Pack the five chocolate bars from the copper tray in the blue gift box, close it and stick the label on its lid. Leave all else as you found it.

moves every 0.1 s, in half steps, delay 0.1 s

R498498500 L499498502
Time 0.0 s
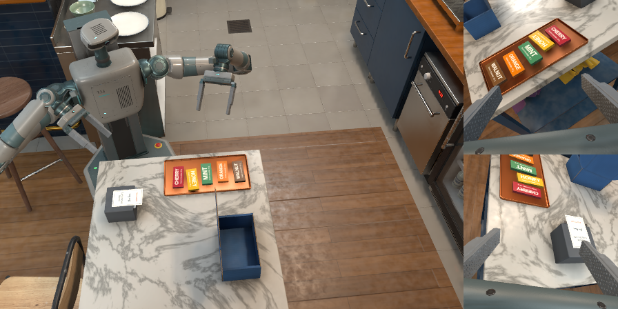C549 R366811544571562467486467407128e260816526 L473819597482561423406512532128e505837707

R498496500 L499494502
R498486500e500490500 L498486500e501490496
R499472502e500476500 L498472500e500474498
R497456503e500460500 L498458500e500460498
R497444503e502448500 L497442503e501446498
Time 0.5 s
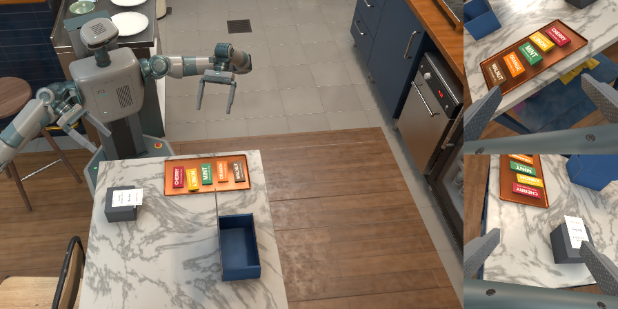C549 R366808544571562467486467407128e260812526 L473817597482561423406512532128e505833707

R497434503e504442499 L497434503e502442491
R498432500e504440499 L499432502e502440491
R498432500e502440500 L498432500e502440493
R498440500e500444500 L498440500e501444496
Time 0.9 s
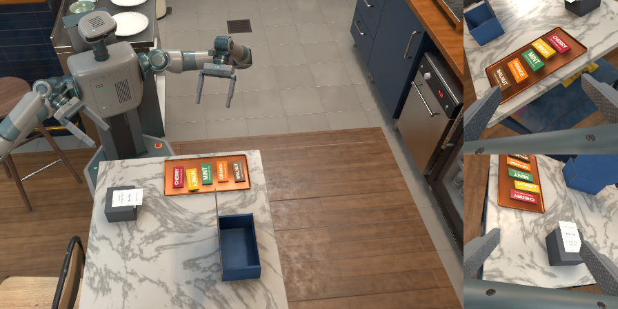C549 R366798544571562467486467407128e260803526 L473807597482561423406512532128e505824706

R499442502e500446500 L498442500e500444498
R499444502e500446500 L498442500e500444498
R498440500e500444500 L498438500e500442498
R498440500e500444500 L499438502e500442498
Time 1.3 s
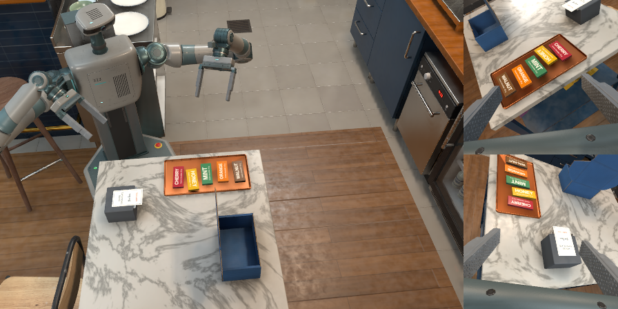C549 R366789544571562467486467407128e260793526 L473797597482561423406512532128e505814706

R498438500e500442500 L497438503e500442498
R497436503e500442500 L497438503e500440498
R497440503e500444500 L496440501e500442498
R497438503e500442500 L498438500e501440498
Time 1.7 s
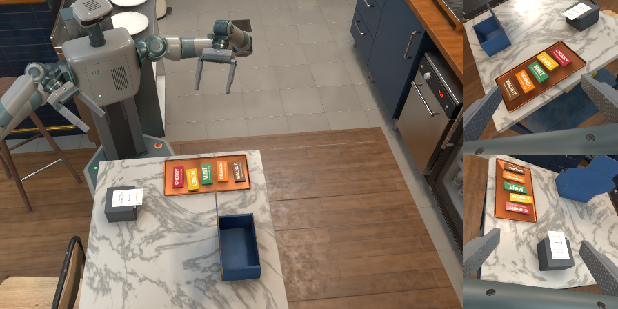C549 R366779544571562467486467407128e260783526 L473787597482561423406512532128e505805706

R498444500e500448500 L498444500e500446498
R498452500e498452500 L499450502e499450502
R498462500e496462501 L499462502e497460505
L499476502
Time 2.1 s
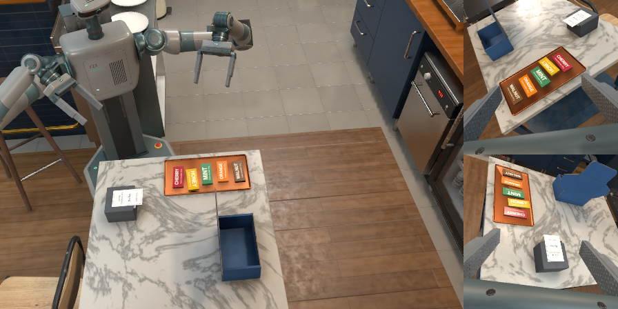C549 R366771544571562467486467407128e260775526 L473779597482561423406512532128e505796706

hold
hold
hold
hold
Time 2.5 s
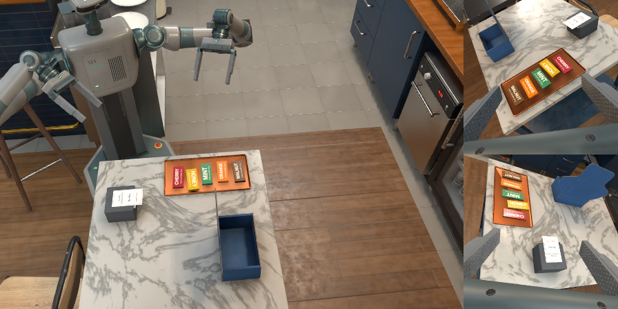C549 R366769544571562467486467407128e260774526 L473777597482561423406512532128e505795707

hold
B500501500
B502505500
B504511500
B507518500
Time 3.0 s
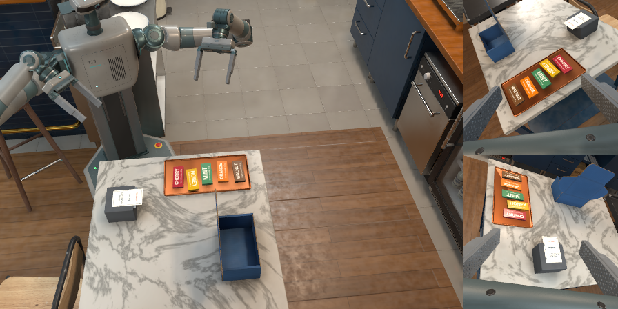C549 R366769544571562467486467407128e262774526 L473777597482561423406513532128e507795707

B509525500
L503500503 B511532501
B513538501
B516543500
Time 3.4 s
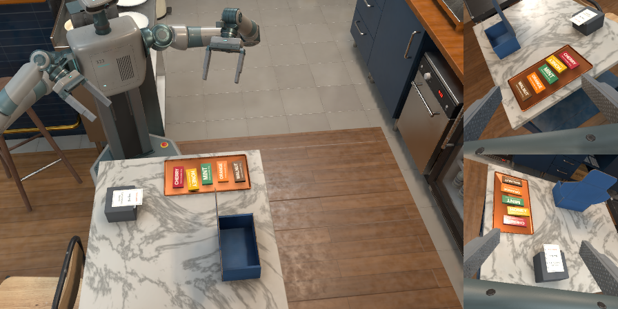C549 R379769545571562467486467407128e276774528 L486777599482561423406512532128e521795709

B518548500
B519552501
B520556501
B522560501
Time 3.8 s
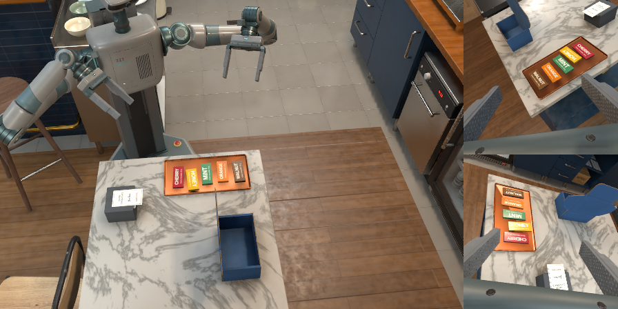C549 R402769548571562467486467407128e300774531 L509777601482561423406512532128e545795712

B523563501
B523566501
B524567500
B524568500
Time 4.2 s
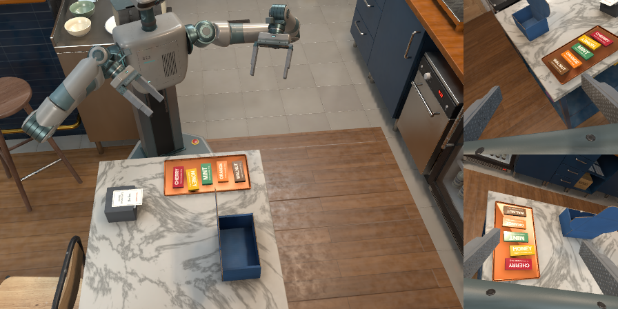C549 R432769552571562467486467407128e330774534 L539777606482561423406512531128e575795716

B524568501
B524567501
B524566501
B524564501
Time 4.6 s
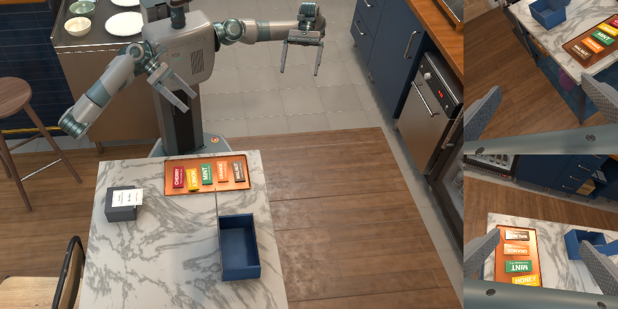C549 R464769556571562467486467407128e361774538 L570777610482561422406512531128e605795721

B523562501
B521559501
B519555500
B518551500
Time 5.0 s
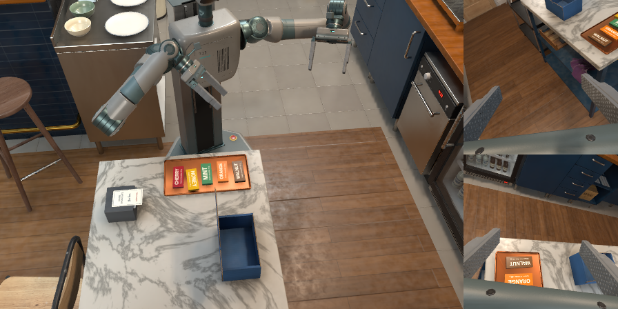C549 R492769560571562468487467407128e389774542 L599777614482561422406512531128e633795725

B517546501
B515540501
B512534500
B510529500
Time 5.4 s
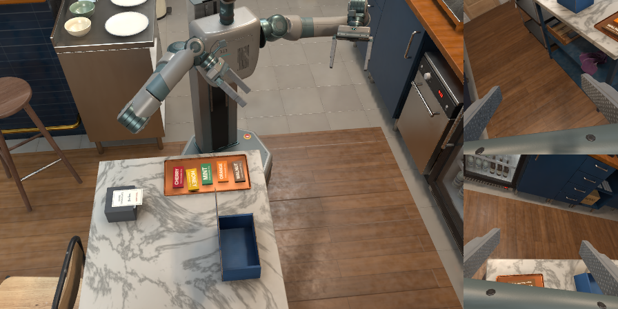C549 R513769563571562468487467407128e408774544 L619777617482561422406512531128e652795727

B508523500
B506516500
B503509500
hold
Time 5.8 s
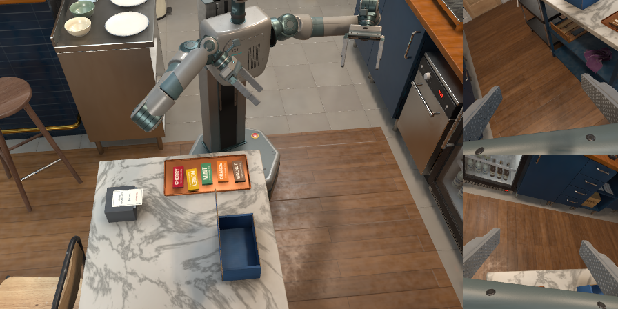C549 R522769564571562468487467407128e416774545 L628777619482560422406512531128e660795729

B501502498
B503505495
B505510491
B507514487
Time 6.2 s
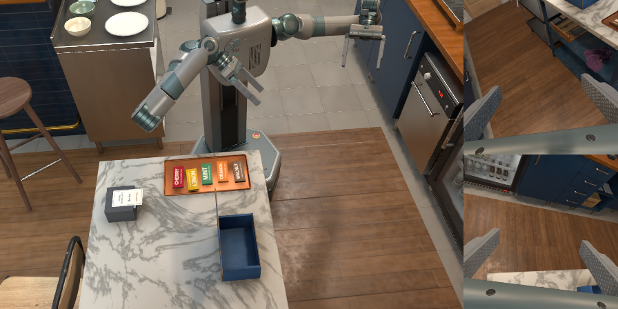C549 R521769564571562467486467407128e416774546 L628777617482561423406513532128e662795726

B509517484
B511520481
B513523478
B514527475
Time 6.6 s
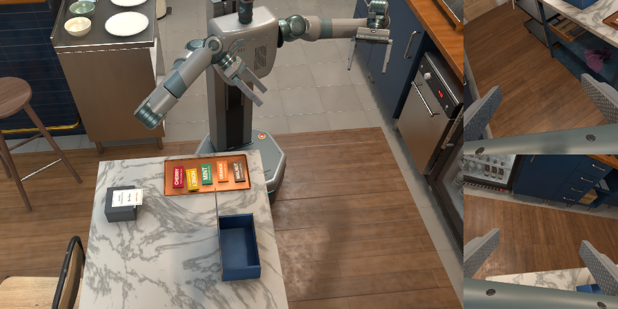C549 R525769562569562463481467408128e418774551 L634777610478561424408512537128e674795717

B516530472
B518533469
B520536467
B521539464
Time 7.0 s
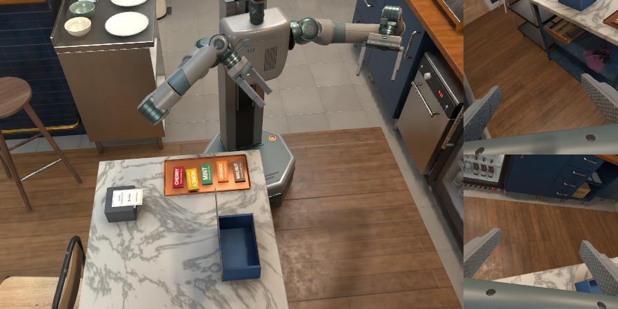C549 R528769560566562457473467410128e422774558 L642777598471561426411512544128e692795700

B523541461
B524544458
B526547456
B527549453
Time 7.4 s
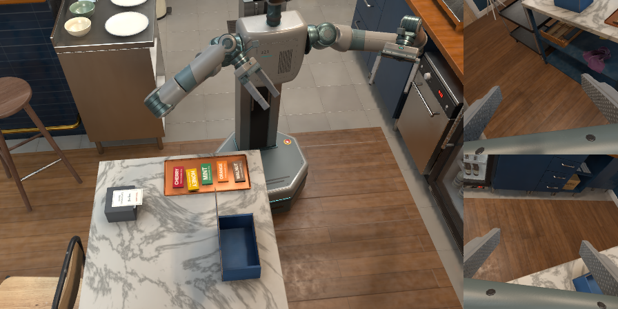C549 R533769556560562450462467414128e428774567 L651777580462561430417512555128e713795674

B529551451
B530553449
B531556448
B532557446
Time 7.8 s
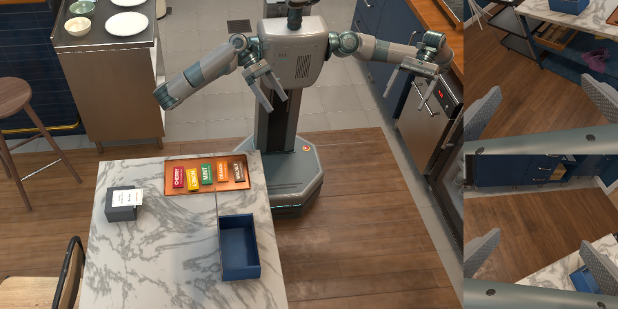C549 R539769550552562441450467420128e436774577 L658777556452561436427512567128e734795639

B534559444
B535560442
B535562441
B536563440
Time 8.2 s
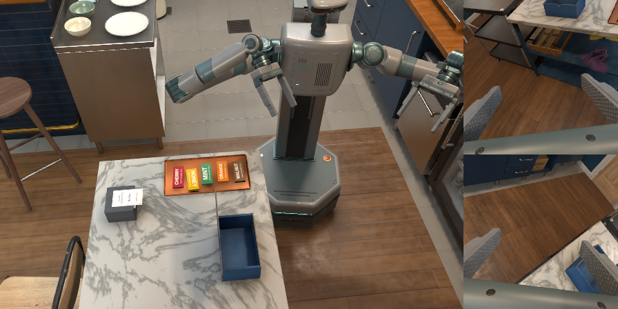C549 R544769542541562433437467430128e447774587 L663777528442561445439512578128e752795596

B537564439
B537564438
B537564438
B538565438
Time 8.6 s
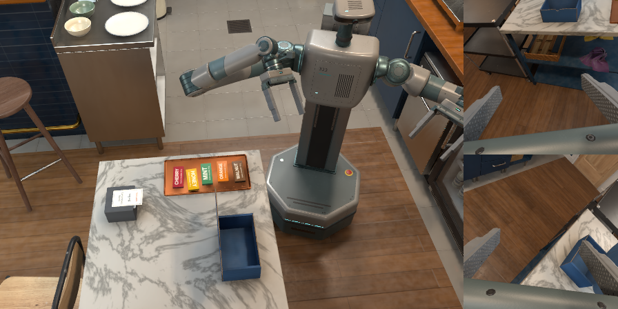C549 R548769533528562427425467443128e461774595 L662777497433561457455512588128e762795547

B538566437
B538566437
B538566437
B538566438
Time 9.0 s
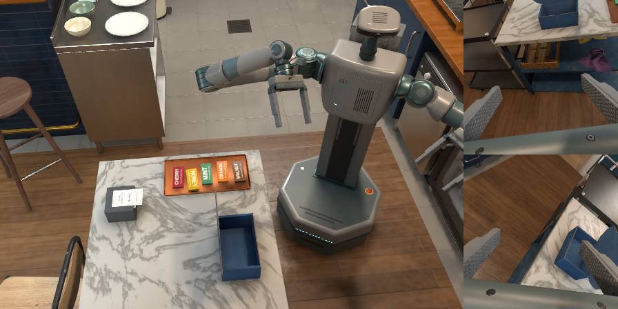C549 R550769523514562423415467458128e477774601 L655777466426561471472512595128e763795496

B537565438
B537564438
B537563439
B536562440
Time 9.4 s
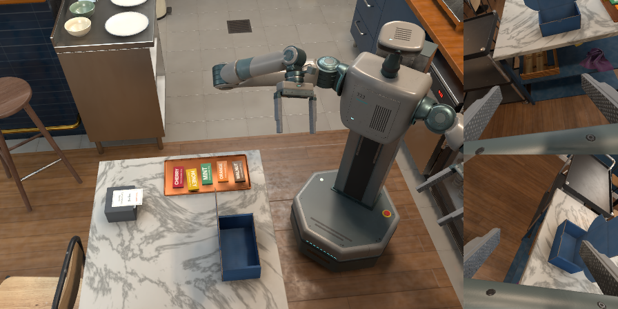C549 R551769514499562422409467475128e493774603 L643777438422561485491512599128e754795447

B535561442
B534560443
B533559444
B532557445
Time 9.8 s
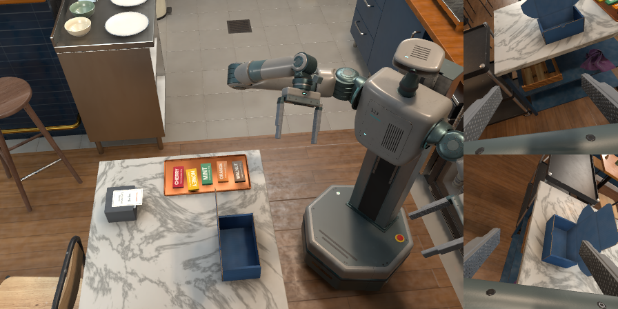C549 R549769504485562423406467491128e508774603 L626777413420561499508512599128e738795403

B531555447
B530553450
B529551452
B528549454
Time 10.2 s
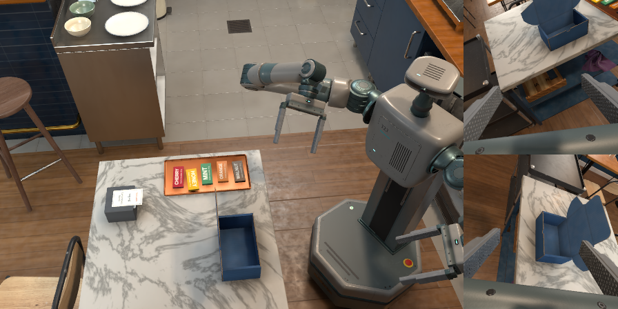C549 R546769496473562426406467506128e521774600 L608777394421561512524512596128e718795367

B526547456
B524544458
B522541461
B521538464
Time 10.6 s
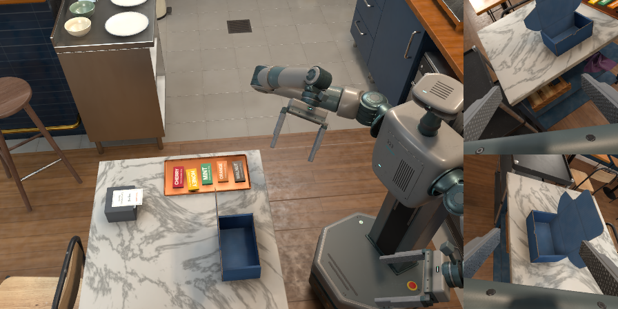C549 R543769490464562431408467519128e532774597 L591777380424561522536512592128e697795340

B519536466
B518533469
B516530472
B514526476
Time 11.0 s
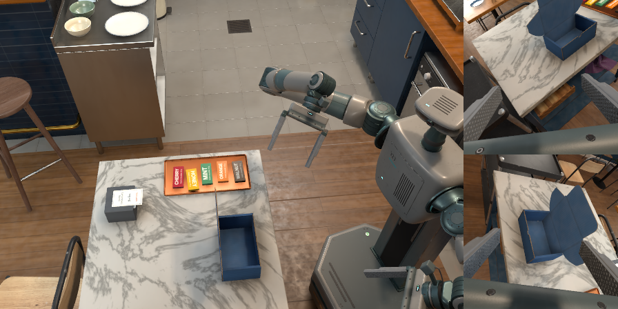C549 R540769486457562434410467528128e539774593 L577777372426561529545512588128e679795322

B512523478
B510519481
B508516485
B507513489
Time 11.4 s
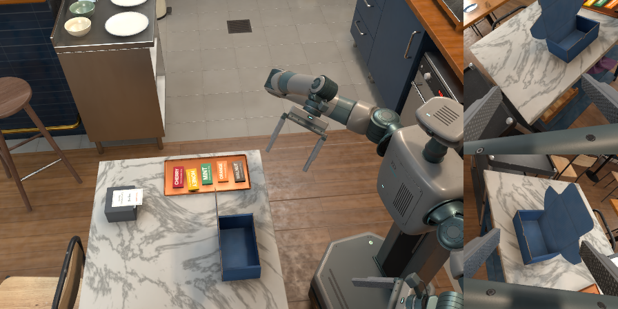C549 R538769483453562437412467533128e543774591 L568777367428561534551512585128e668795312

B505510491
B503506494
hold
hold
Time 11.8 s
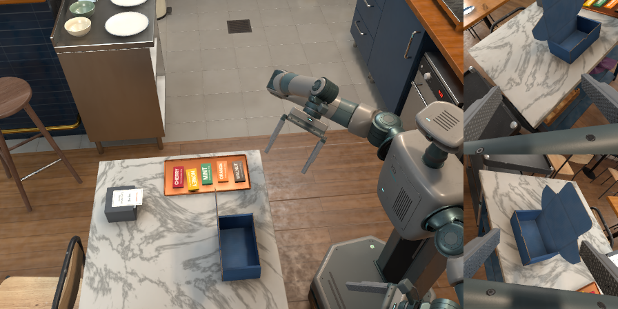C549 R537769482452562438413467535128e545774589 L564777365429561536553512584128e664795309

hold
hold
hold
R478528518499510496500 L473516517499502496460
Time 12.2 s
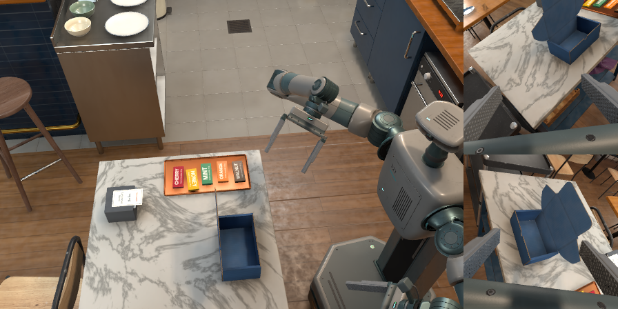C549 R537769482452562438413467535128e545774589 L564777366429561536553512584128e664795309

R455556537498520492500 L447532535498506492460
R431582556497528488500 L418546554499508488460
R419596567497532486500 L402552564497510488460
R418606571496536484500 L395556570497510486460
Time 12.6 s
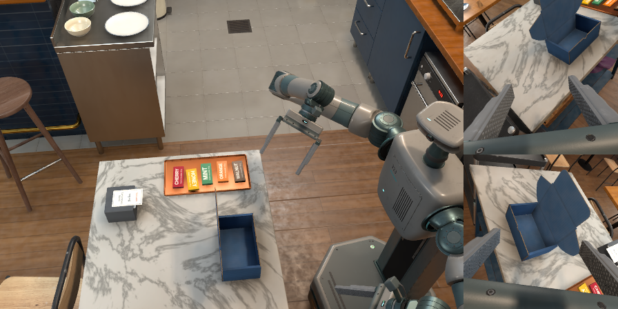C549 R530778488448564443415471545128e549782596 L556782371433564538556510582074e648799311

R424610576496538484500 L395558570497510486465
R430614578498540484500 L395558570499510486500
R437616581498540484500 L395560570499510486500
R444620585498542484500 L393560569497510486500
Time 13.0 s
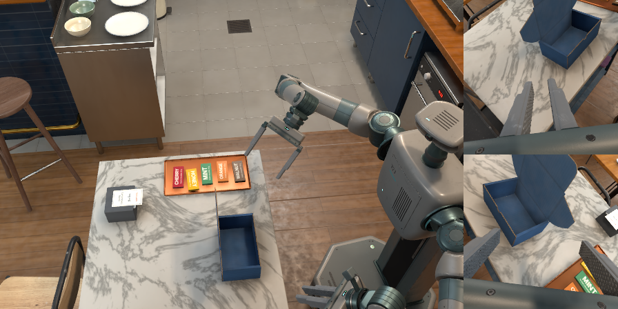C549 R517795499443568453424480562128e558793606 L539792382441569541561506579024e624804318

R451620588498542484500e563538555 L393562569497510486500
R460618590498544482500 L395560568497510486500
R470614589496546482500 L395560568497508486500
R477608592495548481500 L416548553498506490500
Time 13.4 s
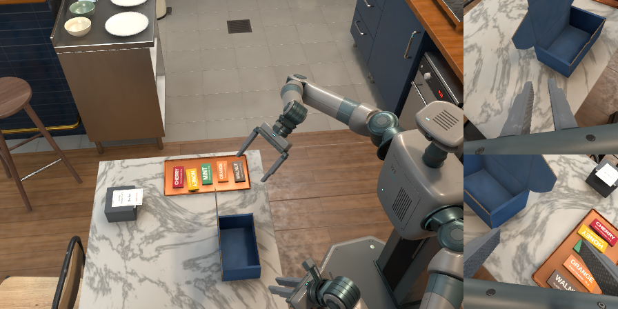C549 R509815513441573466439487578128e568798614 L521802393449575543566502575024e606807329

R482602597497548480500 L448530533499504494500
R488590595497548480500 L479512513
R495572590497548480500
R498558585497548480500
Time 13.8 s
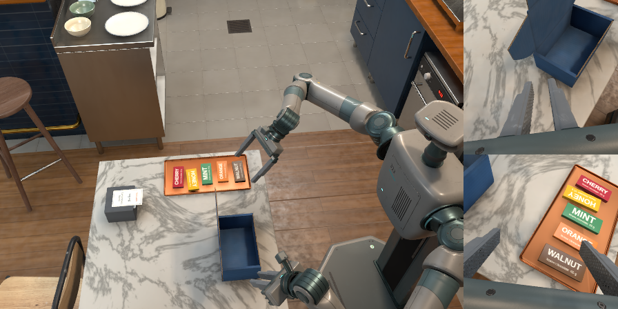C549 R506831528442579479461495592128e575800619 L512807399453577544568500573024e600808333

R497550583497548480500
R498538568498538484500
R500520543500524490500
R503506520
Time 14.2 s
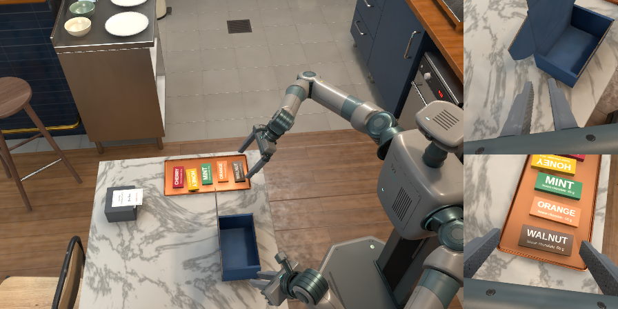C549 R505840541447584492484500599128e578800621 L512807399453577544568500573024e600808333

hold
R502498501500502500500
hold
hold
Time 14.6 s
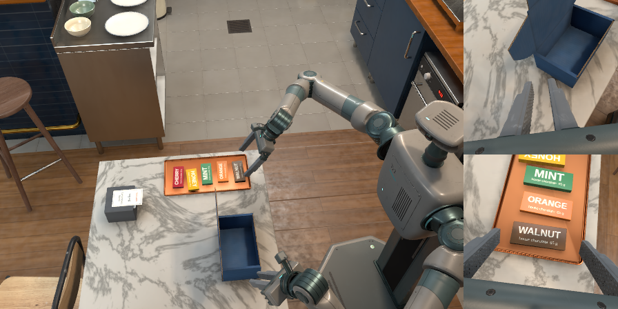C549 R505840542448585493487500599128e578800621 L512807399453577544568500573024e600808333

hold
hold
R504496499 L504496499
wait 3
R498504499
R478534493
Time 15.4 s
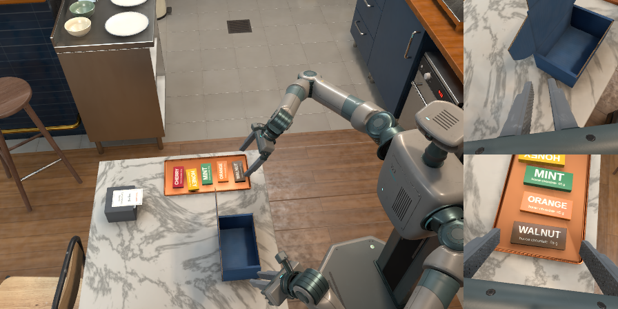C549 R506840542448585493487500599128e578800621 L512807399453577544568500573024e600808333

R458568489
R454576490
R463562492
R481534496 L504498499
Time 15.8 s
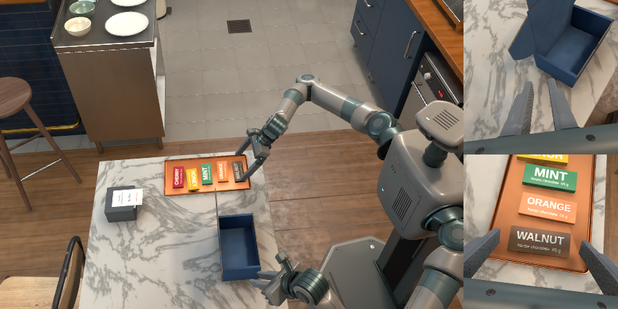C549 R500849541448585493487500599128e576806618 L512807399453577544568500573024e600808333

R493514498
hold
R502500500500500500478
R502498500
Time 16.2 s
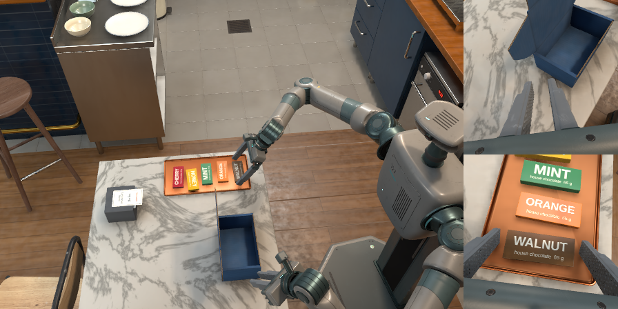C549 R498852541448585493487500599128e576807618 L513807399453577544568500573024e600808333

hold
hold
R501492498e493494498
R501462494
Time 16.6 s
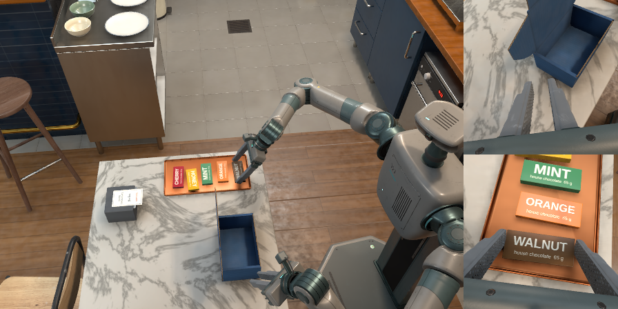C549 R498852541448585493487500599109e576807618 L512807398453577544568500573024e600808333

R500430484
R499416451
R497422412500502500500
R494436382
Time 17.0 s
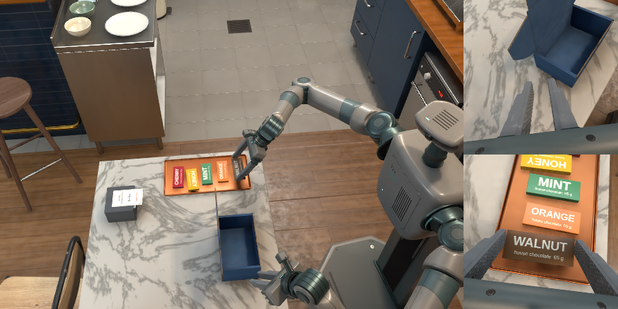C549 R497842535448585493488500599109e569806613 L513807399453577543568500573024e600808333

R492446364
R493450358500502502500e388510366
R494452355500502502500e395480369
R494456355e402448375
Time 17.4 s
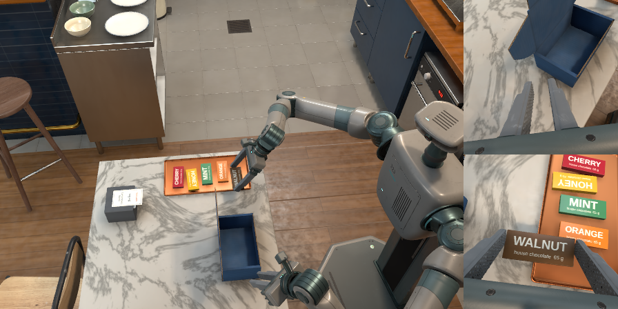C549 R496834513448585494489500599109e551808593 L512807398453577543568500573024e600808333

R494460355500502500500e411432377
R494468353e421428377
R492474354498502500500e432428370
R491484352e442444370
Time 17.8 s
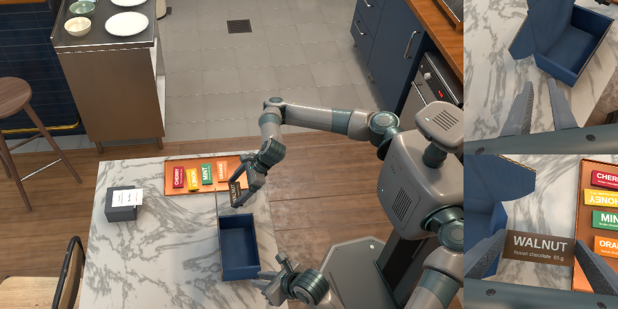C549 R494829489448585495490500600109e537797573 L512807398453577544568500573024e600808333

R489490352
R491494352e461466361
R489496352e469460361
R489496352
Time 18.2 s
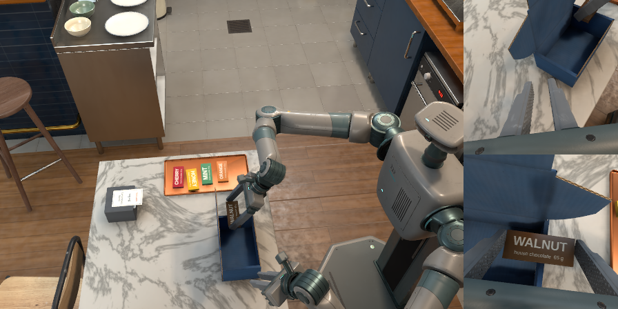C549 R492828465448585495491500600109e530790551 L512807398453577544568500573024e600808333

R491498360
R494498399499500502500
hold
R499498480
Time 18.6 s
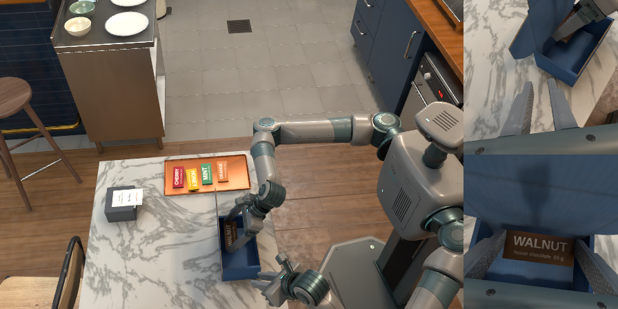C549 R490828447447585496491500600109e528787533 L513807398453577544568500573024e600808333

hold
hold
hold
hold
